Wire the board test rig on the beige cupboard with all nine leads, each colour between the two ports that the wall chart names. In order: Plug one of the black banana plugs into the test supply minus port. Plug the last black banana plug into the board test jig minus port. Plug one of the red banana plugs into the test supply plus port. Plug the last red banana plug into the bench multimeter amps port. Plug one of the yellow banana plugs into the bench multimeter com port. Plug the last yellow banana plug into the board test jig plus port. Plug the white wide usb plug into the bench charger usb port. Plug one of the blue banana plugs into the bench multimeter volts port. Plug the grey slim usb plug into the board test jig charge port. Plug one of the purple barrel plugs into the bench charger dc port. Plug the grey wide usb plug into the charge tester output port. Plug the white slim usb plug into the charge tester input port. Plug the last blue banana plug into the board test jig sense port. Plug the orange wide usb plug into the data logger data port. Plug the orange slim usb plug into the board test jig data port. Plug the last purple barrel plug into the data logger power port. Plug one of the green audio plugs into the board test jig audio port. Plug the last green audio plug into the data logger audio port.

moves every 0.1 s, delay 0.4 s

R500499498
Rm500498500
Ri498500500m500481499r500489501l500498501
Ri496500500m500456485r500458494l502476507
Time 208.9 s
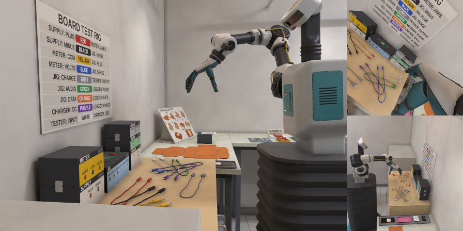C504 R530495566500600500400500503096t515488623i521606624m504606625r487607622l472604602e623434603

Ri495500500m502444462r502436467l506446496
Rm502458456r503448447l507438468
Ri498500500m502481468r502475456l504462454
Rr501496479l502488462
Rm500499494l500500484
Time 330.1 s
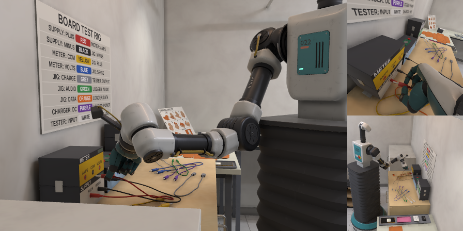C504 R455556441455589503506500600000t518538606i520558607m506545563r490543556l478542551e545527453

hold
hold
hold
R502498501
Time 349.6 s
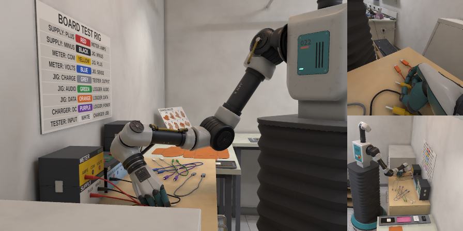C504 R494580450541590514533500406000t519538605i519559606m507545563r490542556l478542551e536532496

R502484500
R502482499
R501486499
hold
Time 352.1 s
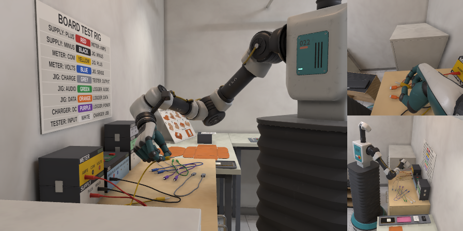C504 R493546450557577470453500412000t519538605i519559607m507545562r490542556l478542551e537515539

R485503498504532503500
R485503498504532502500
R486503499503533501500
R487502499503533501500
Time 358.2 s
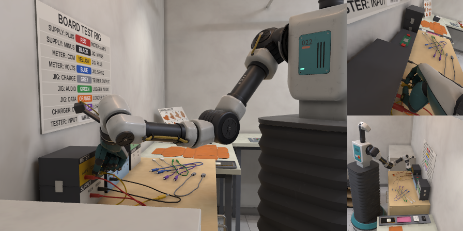C504 R445556453461592495518513597000t516539606i518558608m507545562r490542556l478542551e532523461

R499500500502500512500
R498499500500500501500
R497497501498500491500
R496496501499500492500
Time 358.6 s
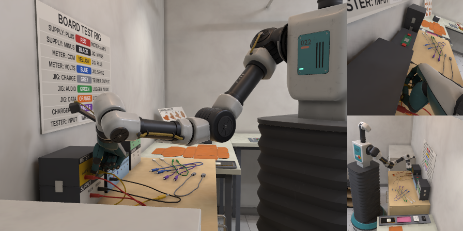C504 R444556453464593494518514597000t516539606i518558608m507545562r490542556l478542551e530521461

R497497501500500499500
R497498501501500503500
R497498501500500503500
hold
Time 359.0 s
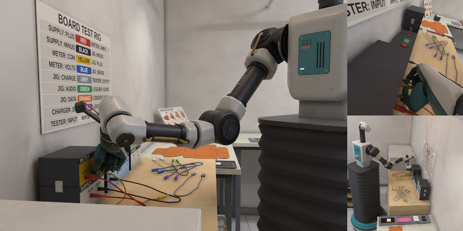C504 R444556453461592494518514597000t516539606i519558608m507545562r490542556l478542551e531522461

hold
R499498500t505514491i503486491
R501498499t502505498i501495498
R502498499t500499500i500501500
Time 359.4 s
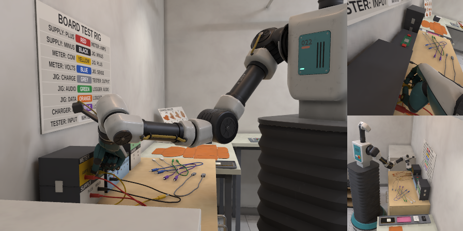C504 R444556453461592494518514597000t516539606i518558608m507545562r490542556l478542551e531522461

Rt500497500i500503500
R501497499t499495502i499504500
R502496499t500496501
R504493500t500497500m500500501
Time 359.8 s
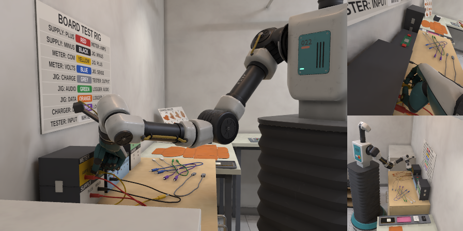C504 R444556453460592494518514597000t516538606i518558608m507545562r490542556l478542551e531523461

R506490500t501498499m500499505r500498503l500498504
R509486501m500498507r500498506l500499503
R512483500m500498508r500498505l501498506
R519484499t501499500m500500506
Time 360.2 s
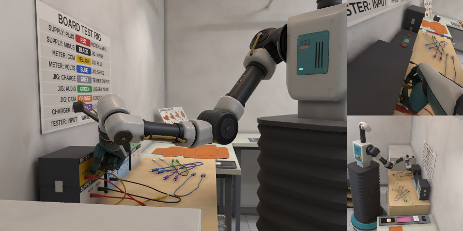C504 R444556453460592494518514597004t516534607i518562608m507545562r490542556l478542551e531523461

R525487498501499500500m500501505r500500502l501499504
R525491499503494500500m500500502r500500502
R519494501505487501500m500501502r500500502l500500502
R515496502506480503500r500500502
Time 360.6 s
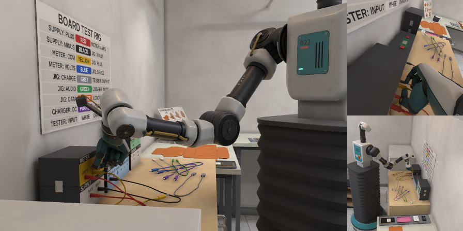C504 R447552453460592494518514597005t517532606i518562608m507543569r490540561l478540555e533524461

R516496503507475504500r500500502
R518496503506472504500r500500502
R518495503505470504500
R517495503503470503500
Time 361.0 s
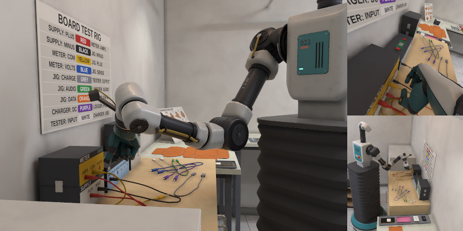C504 R455548453460592494510511599006t517532606i518563608m507543574r490540564l479539559e540528461

R517496503502469502500
R517496503502470502500
R517497503501470501500
R518498504501469500500
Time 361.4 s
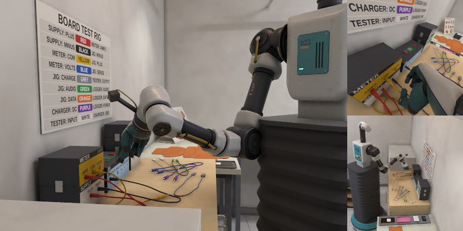C504 R460547454460590486475504597007t517532606i518563608m507544574r490540566l479539560e553536466

R518501505502469499500
R517504505503470498500
R516506505505470497500
R513507505507471496500
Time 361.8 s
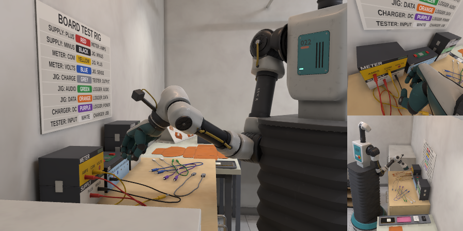C504 R467546455466590474440500580007t517532606i518563608m507544574r490540566l479539560e563541475

R510509505509471496500
R508509505510472497500
R506509504510471498500
R505509504510471499500
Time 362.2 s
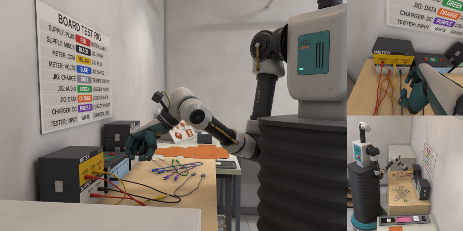C504 R473548457480592466413500550007t517532606i518563608m507544574r490540566l479539560e568544490

R504509503510471500500
R504509503509471501500
R503508503507471501500
R503509503505471501500
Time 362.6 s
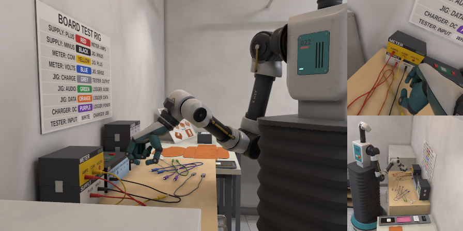C504 R477552459496596474401500515007t517532606i518563608m507544574r490540566l479539560e565542505

R503508503503471501500
R504509503501470501500
R503508503500469500500
R503508502499470499500
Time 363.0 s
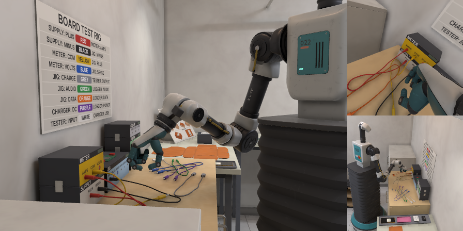C504 R479556461503599485403500476007t517532606i518563608m507544574r490540566l479539560e561538518

R502508502497470497500
R503509502496470496500
R502508502496471494500
R502508502496471493500
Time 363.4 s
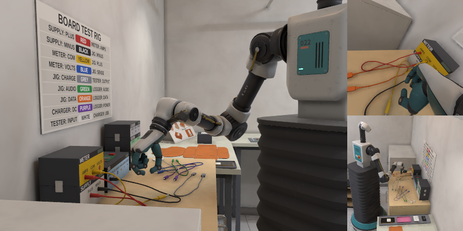C504 R480560463507599490419500441007t517532606i518563608m507544574r490540566l479539560e555529534

R502507502496471492500
R502507502497471492500
R503507501497471491500
R503507501499471490500
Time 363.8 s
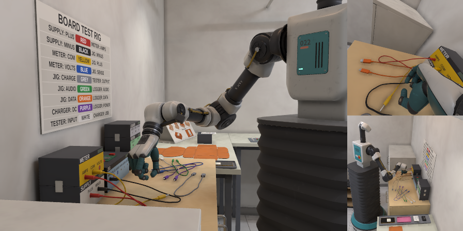C504 R481564464515598491448500415007t517532606i518563608m507544574r490540566l479539560e546519541

R504508501499471490500
R504507501501473491500
R504506502501476492500
R503504501502481494500
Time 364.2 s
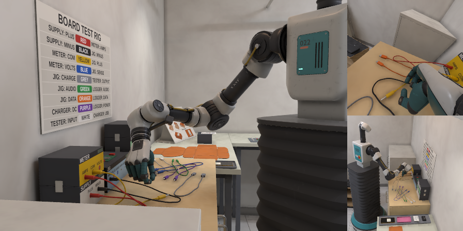C504 R482567466528596495483500401007t517532606i518563608m507544574r490540566l479539560e538520533

R502502501501487496500
R502501500501493498500
hold
hold
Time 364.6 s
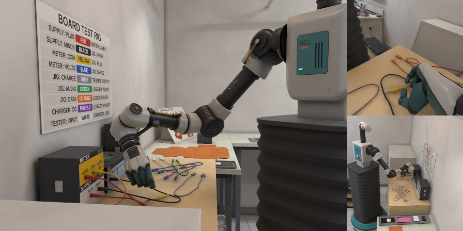C504 R484570467539592507518500402007t517532606i518563608m507544574r490540566l479539560e531525517

hold
Rt500496500i500503500
hold
hold
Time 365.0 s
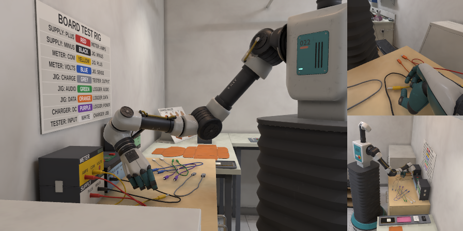C504 R484571467542590512530499405007t517532606i518563608m507544574r490540566l479539560e529525510

hold
R502499500
R507506500500499500500
R512514499500497500500
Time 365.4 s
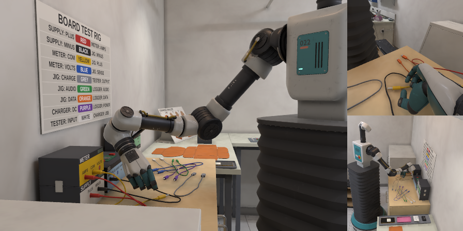C504 R484571467542590513530500405012t517528606i518565608m507544574r490540566l479539560e529525510

R515520499
R513520499501497500500
R510517500
R506512500
R503506500
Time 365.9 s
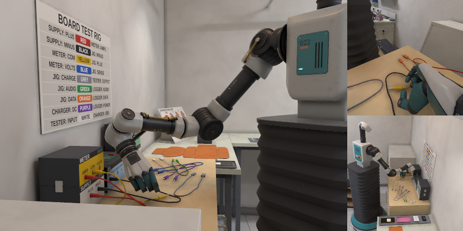C504 R486574467542590513531499405012t518528606i518566608m507544574r490540566l479539560e530526509

hold
hold
Rt500505500i500496500
R502502500
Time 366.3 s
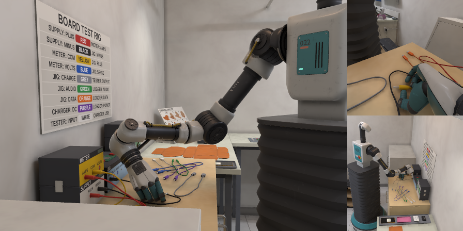C504 R490580467541590515534500406012t518528606i518565608m507544574r490540566l479539560e533529508

Ri500495500
Ri500496501
Rt499502501i500496501
Ri500496501
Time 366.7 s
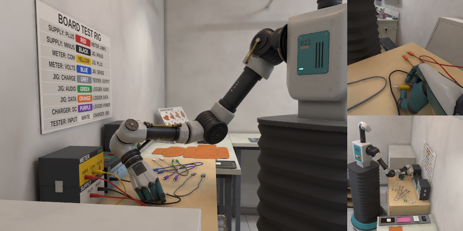C504 R490580467541590515534500406010t518529606i518564607m507544574r490540566l479539560e533529508

Rt499503501i500496501
Rt499503500i500495500
Rt499501499i500498499
Rt500505497i501495497m500500497r500500498l500500498
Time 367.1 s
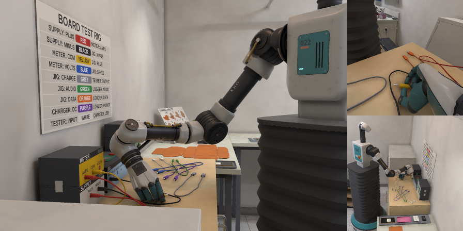C504 R490580467541590514534500406004t518533606i518559607m507544574r490540566l479539560e533529508

Rt500509496i501492496r500500497l501500497
Rt500509496i501491496m500500497
Rm500500497r500500497l501501497
Rm500500497r500500497
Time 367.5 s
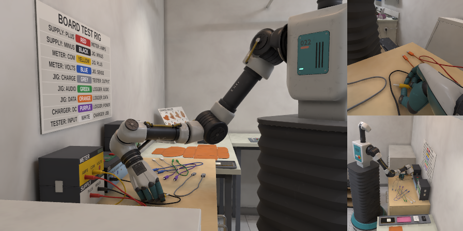C504 R490580467541590515534500406002t518534606i518557607m507544574r490540566l479539560e533529508

Rt500509496m500500497l500500498
Rm500500497r500500497l500500498
hold
Rm500500497r500501497l500501498
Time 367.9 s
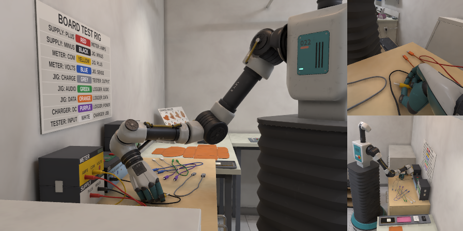C504 R490581467541590515534500406000t518535605i519556607m507544570r490540562l479540556e533529508

R502500500
R502496500m500500497r500501498l500501498
R501492500
R501489500t500507497i501493497m500501498r499501499
R501485499t500505498i501495498r499501499l500501499
R502482499t500504499i501496499
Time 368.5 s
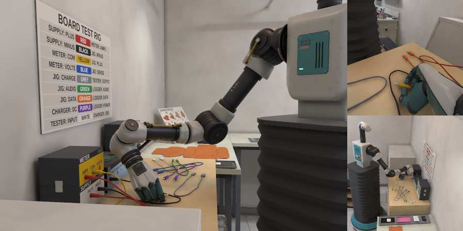C504 R490581467541590515534500406000t518535605i519556607m507544565r490541558l479540553e533529508

R501482499499504501500r500502499
R501486499499510504500r500501500
R501488498498518507500
R501487496498524509500
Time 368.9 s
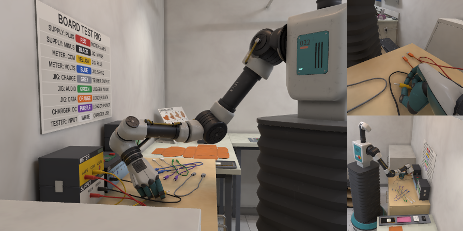C504 R490578467541590515534500406000t518535606i519556608m507545563r490542557l478541552e533528509

R502485495499528510500t501505497i501494497
R502485495500530510500t501506497i501493496
R502486495500530511500t501507497
R502486494501530510500t500508496i501492495r500501499
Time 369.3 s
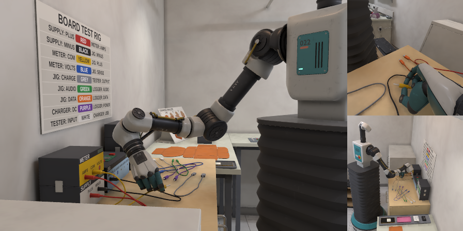C504 R490573467538592510523501403001t518535606i519556608m507545563r490543556l478542551e535527518

R502486494502530510500t500509495
R502486493503530508500t500510495i502491495
R502487493503531507500
R502487493503531506500
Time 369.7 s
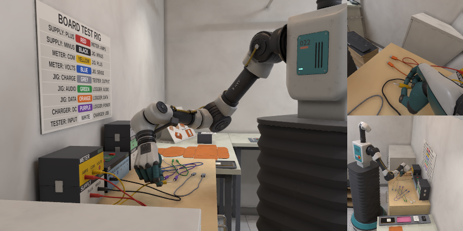C504 R489568465527596497486501401000t518535606i519556608m507545563r490543556l478542551e542521537

R502487494503531505500
R501486494503531504500
R500486495502532502500
R499486495501533500500
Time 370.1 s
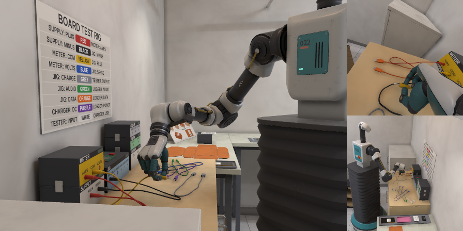C504 R489563463514599492449501414000t518536606i519556608m507545563r490543556l478542551e551520544

R498487496500532499500
R496488497499532498500
R494489500498531498500
R491491503496531498500
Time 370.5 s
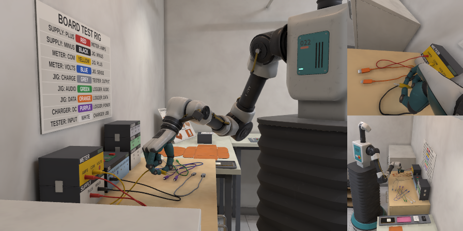C504 R490558461505599491419499441000t517536606i519556608m507545563r490543556l478542551e563532532

R489494506494530499500
R488496508492531500500t501508496i500492496
R488497510491530501500t501505498i500495498
R488498511491530502500t501504498i501496498
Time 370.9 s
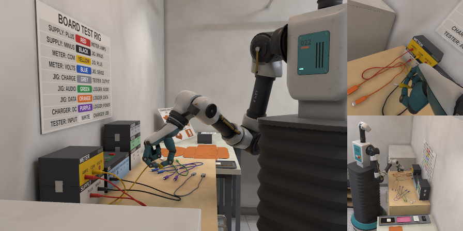C504 R488553460502599487402499479000t517536606i519556608m507545563r490543556l478542551e570541512

R488499513491530503500
R489501515490530504500
R491502519491530505500r500500501
R493504522493530506500
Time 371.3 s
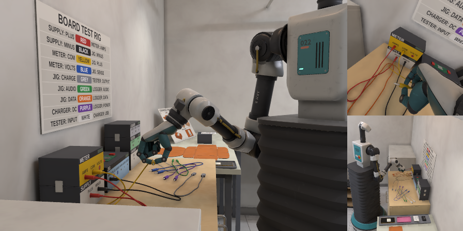C504 R483552463496597477402500519000t518535606i518556608m507545563r490543556l478542551e571543505

R495506525495530505500
R495507527496531504500
R494508529498531502500
R493509529499532501500
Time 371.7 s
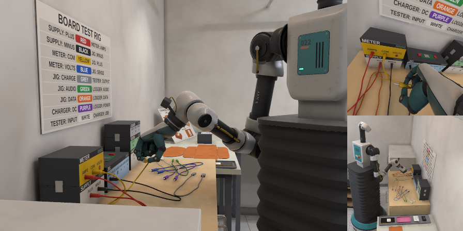C504 R478552469480593469416500555001t518535606i519556608m507545563r490543556l478542551e571543506

R491512527500532500500i500495497
R489515523500532500500
R486518519499531499500t500506498r500500499
R483521515497531499500t500507497i501493497
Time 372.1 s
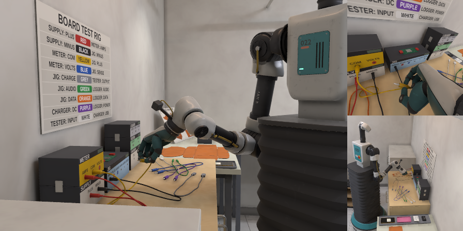C504 R475555479464590475444501583001t518535606i519556608m507545563r490543557l478542551e571543507

R482522512495530499500t500504498i501496498
R482522510493527499500t500505497i501495497
R486519508492521499500t500506497i501494496
R489514506493515500500t501507497i502493496
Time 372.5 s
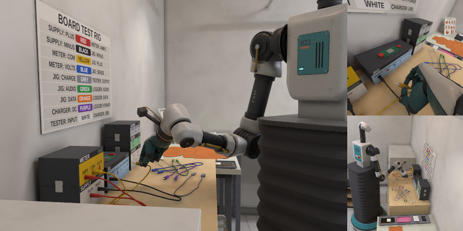C504 R471561489457590491482502598000t518535606i518556608m507545563r490543557l478542551e564542504

R494508504495509500500t501508496i502492496
Rt500505498i501495498
Rt500504498i500496498
hold
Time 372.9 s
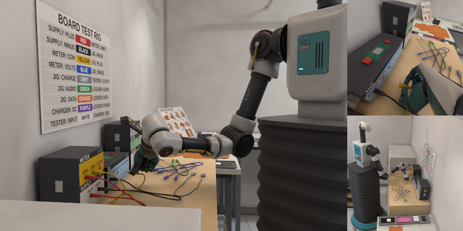C504 R464569494457590498517510598000t518535606i519556608m507545563r490543556l478542551e553540500

hold
hold
R500499499500501501500
R499499499500501500500
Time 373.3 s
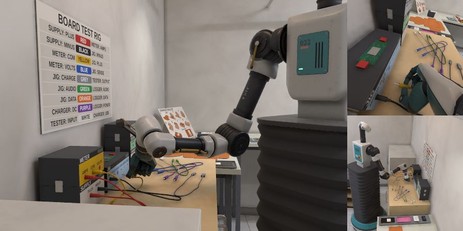C504 R462572495456590498525514596000t518535606i519556608m507545563r490543556l478542551e550539501

R494499500500502495500
R488498502500502490500
R483497503499503488500
R484498503499503489500
R487498502499502493500
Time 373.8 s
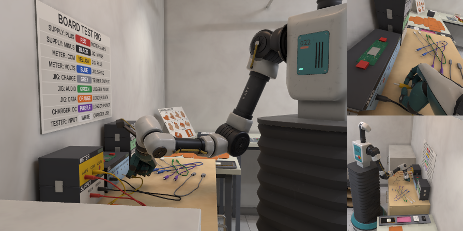C504 R462572495456590498526514596001t518535606i519556608m507545563r490543556l478542551e550539500

R491498501
R495498500500500499500
hold
hold
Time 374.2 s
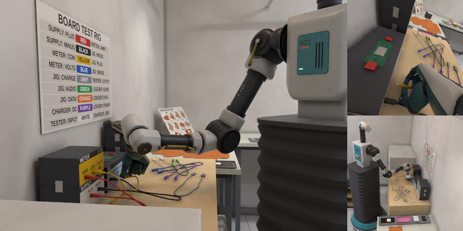C504 R457572496468595499531512594001t518535606i519556608m507545563r490543556l478542551e540535497

hold
Rm500500501
Rt501505498i501494497r500500501l500499501
Rt501508496i501491495r500499501
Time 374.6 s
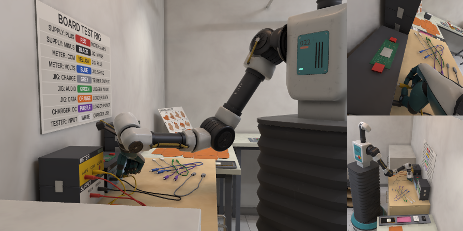C504 R455572497472596499532511594001t518535606i519556608m507545563r490543556l478542551e537533496

Rt501513493i502487492
Rt501512494i502488493m500500499r500500499l501501500
Rt501509496i502492495
R499499500t501510495i500491494
R497498499t502512494i500489493
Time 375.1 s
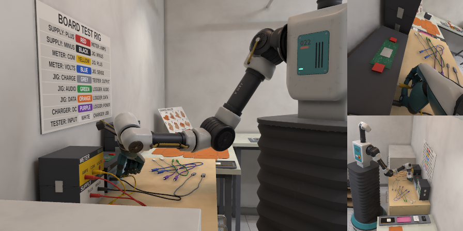C504 R455572497471596499532511594000t518535606i519556608m507545564r490543557l478541552e537533496

R496498500t503514492i502487492
R496498500t503516491i503486491
R495498500t504517489i504484489
R494498499t504519488i504483488
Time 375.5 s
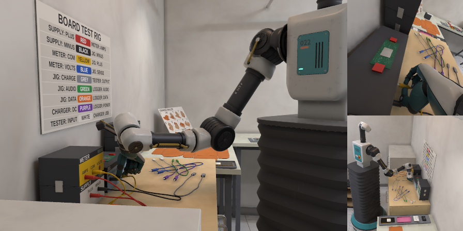C504 R454572497471596499532511594000t517536606i519555608m507545563r490543556l479542551e537533496

R494498499
R495498499
R494497499
R494497499
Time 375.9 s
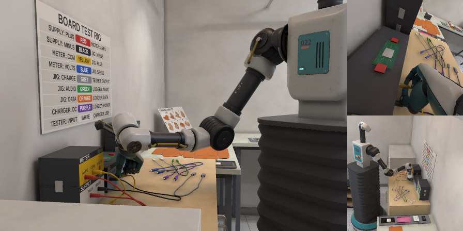C504 R453572497471596498532511594000t517536606i519555607m507545563r490543556l479542551e536532496

R494498499
R494499499
R494499499
R494498500
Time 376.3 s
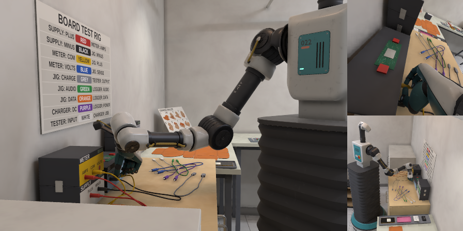C504 R452572497472596499532511594000t516537606i519556607m507545563r490543556l479542551e534532495

hold
hold
hold
R495497500500500496500
